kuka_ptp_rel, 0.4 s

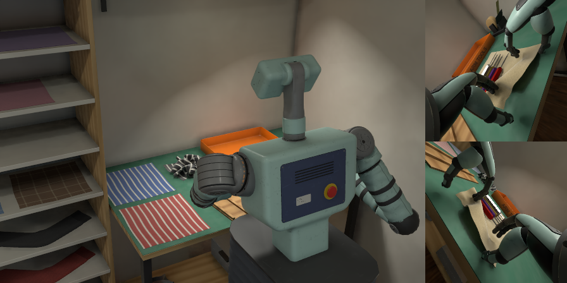R joints -26 24 12 141 59 -63 3, 320 -300 22, 25 7 -96, 92 28 26, 41, tips 13 12 104, 18 66 105, 3 67 105. L joints 60 -1 -74 102 49 -117 112, 328 -172 30, 2 -1 -100, -90 42 -3, 56, tips 13 -5 105, 18 -73 105, 3 -74 106. Torso joints 198. Base. Camera -899 811 1013, 78 -44 -44, -49 -87 2

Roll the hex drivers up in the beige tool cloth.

R: PTP_REL {A1 -1.55, A2 -1.36, A3 -0.06, A4 0.94, A5 -0.10, A6 0.26, A7 -1.39}
R: GRIP(41.4)
L: PTP_REL {A1 0.01, A2 -0.01, A3 0.03, A4 0.02, A5 0.03, A6 -0.05, A7 0.00}
L: GRIP(55.8)
